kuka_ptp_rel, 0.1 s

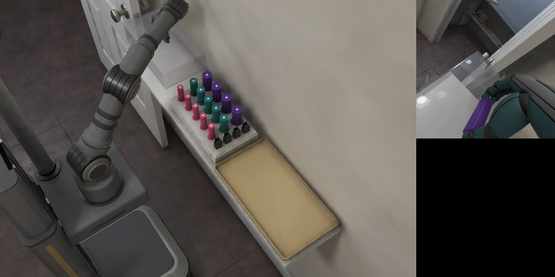R joints -5 35 30 61 16 70 -65, 492 293 168, 0 0 -100, 2 100 0, 55, tips 13 4 105, 18 71 105, 3 72 105. Torso joints 478. Base. Camera -10 -832 1347, 28 48 -83, 83 -56 -4

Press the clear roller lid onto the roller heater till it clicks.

PTP_REL {A1 1.85, A2 -1.29, A3 0.17, A4 -0.04, A5 0.74, A6 1.96, A7 -0.75}
GRIP(39.7)
